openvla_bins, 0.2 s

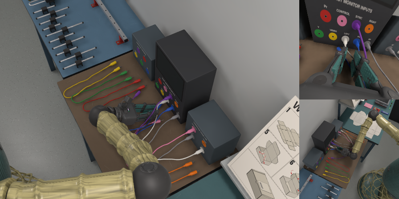R 8 50 1531, 87 -7 48, 34 79 -51, 22. Camera 1333, 0 -55 -83

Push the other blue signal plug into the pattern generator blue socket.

128 128 128 128 128 128 0
